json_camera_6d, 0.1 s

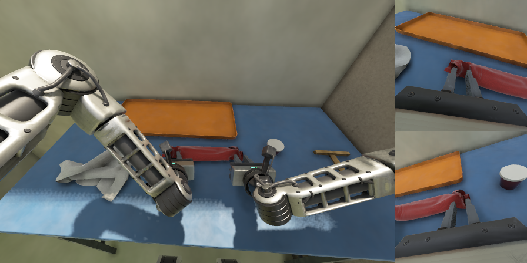R 146 92 502, -2 -26 97, 100 3 3, 22. L -83 84 513, -16 -26 95, 99 -1 17, 22. Base. Camera 460, 0 -70 -71
{"right": {"position": [0.146, 0.092, 0.502], "rotation": [0.040, -0.966, -0.257, 0.999, 0.034, 0.026], "gripper": 0.022}, "left": {"position": [-0.083, 0.084, 0.513], "rotation": [0.031, -0.967, -0.255, 0.986, -0.012, 0.166], "gripper": 0.022}, "base": [0.000, 0.000, 0.000]}

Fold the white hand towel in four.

{"right": {"position": [0.147, 0.086, 0.482], "rotation": [0.098, -0.980, -0.173, 0.995, 0.098, 0.009], "gripper": 0.022}, "left": {"position": [-0.088, 0.080, 0.495], "rotation": [0.052, -0.987, -0.154, 0.992, 0.033, 0.123], "gripper": 0.022}, "base": [0.000, 0.000, 0.000]}
